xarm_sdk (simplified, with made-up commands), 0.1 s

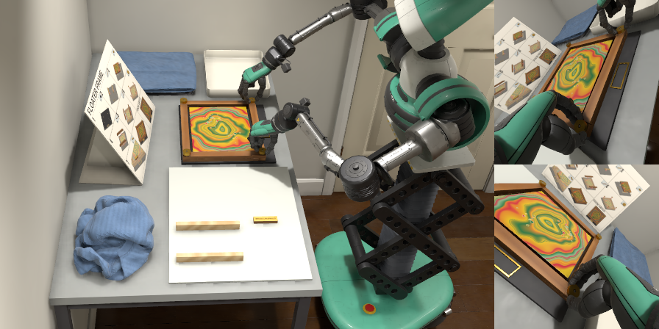R 480 -379 48, -1 0 -100, 99 11 -1, 17, tips 15 30 124, 24 62 126, 6 64 125, -10 40 61, -21 39 55. L 484 -86 49, 0 0 -100, -78 63 0, 19, tips 15 -29 124, 24 -63 125, 6 -63 125, -10 -40 61, -21 -40 55. Base. Camera 820 1509 1300, -14 -76 -63, -99 12 7
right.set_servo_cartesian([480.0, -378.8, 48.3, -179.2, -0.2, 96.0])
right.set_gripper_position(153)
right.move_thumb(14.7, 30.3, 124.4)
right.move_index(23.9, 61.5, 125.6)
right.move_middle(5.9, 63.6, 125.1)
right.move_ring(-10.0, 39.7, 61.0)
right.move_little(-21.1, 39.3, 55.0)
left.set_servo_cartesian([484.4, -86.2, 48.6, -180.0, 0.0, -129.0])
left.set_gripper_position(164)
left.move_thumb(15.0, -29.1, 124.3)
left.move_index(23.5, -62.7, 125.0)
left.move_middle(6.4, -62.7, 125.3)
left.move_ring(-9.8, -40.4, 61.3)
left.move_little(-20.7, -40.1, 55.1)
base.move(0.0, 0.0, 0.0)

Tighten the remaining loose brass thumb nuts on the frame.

right.set_servo_cartesian([480.1, -379.0, 48.6, -179.2, -0.2, 77.0])
right.set_gripper_position(23)
right.move_thumb(16.6, 44.2, 120.8)
right.move_index(22.2, 53.6, 123.4)
right.move_middle(5.8, 55.6, 122.0)
right.move_ring(-10.0, 39.9, 58.9)
right.move_little(-20.8, 39.3, 53.6)
left.set_servo_cartesian([483.6, -86.0, 48.2, -180.0, 0.0, -148.0])
left.set_gripper_position(29)
left.move_thumb(14.8, -37.6, 122.2)
left.move_index(22.7, -57.2, 123.3)
left.move_middle(6.3, -57.7, 123.5)
left.move_ring(-9.8, -40.4, 59.2)
left.move_little(-20.9, -39.6, 53.9)
base.move(-0.1, 0.0, 0.0)
